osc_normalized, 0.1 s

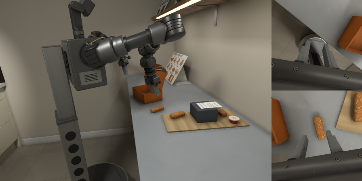R 419 -234 125, 21 0 -98, -1 -100 0, 46. L 458 302 161, 6 -22 -97, 9 -97 22, 32. Base. Camera -139 -1092 490, 42 85 -31, 88 -46 -8

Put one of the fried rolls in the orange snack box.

[-0.009, -0.008, -0.126, 0.000, 0.000, 0.000, 0.16, 0.000, 0.000, 0.000, 0.000, 0.000, 0.000, 0.41, 0.000, 0.000, 0.000]
